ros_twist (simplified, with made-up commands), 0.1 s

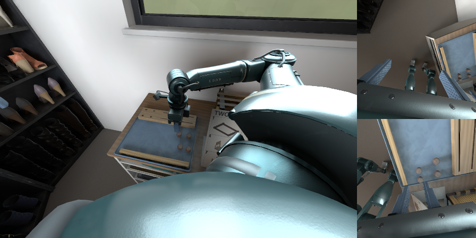R 334 -271 215, 0 0 -100, 59 -81 0, 31. L 526 169 436, 0 0 -100, 0 -100 0, 110. Base. Head -42 47. Camera 89 -53 611, 51 -46 -73, -67 -74 0

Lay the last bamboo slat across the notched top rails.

right_twist: {linear: {x: 0.078, y: 0.182, z: -0.186}, angular: {x: 0.00, y: 0.00, z: 0.00}}
right_gripper: {position: 0.031}
left_twist: {linear: {x: 0.000, y: 0.000, z: 0.000}, angular: {x: 0.00, y: 0.00, z: 0.00}}
left_gripper: {position: 0.110}
cmd_vel: {linear: {x: 0.000, y: 0.000}, angular: {z: 0.00}}
head: {pan: 0.00, tilt: 0.00}
